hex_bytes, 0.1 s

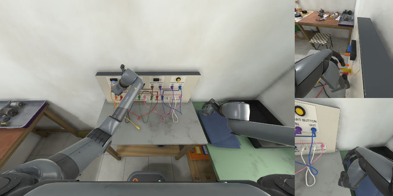R 352 529 351, -36 93 12, 56 11 82, 10, tips 18 28 108, 26 66 109, 6 44 75, -13 40 67. L -200 509 530, 0 81 58, 86 -30 41, 12, tips 17 -26 108, 26 -66 109, 6 -43 75, -13 -40 67. Base. Head 0 49. Camera 698, 0 75 66, 100 0 0

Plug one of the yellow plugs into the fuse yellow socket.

800800800800800800E3D8008008008008008008008008008008008008028037D1800800800E2C8008008008008008008008008008008008007FB800803800800
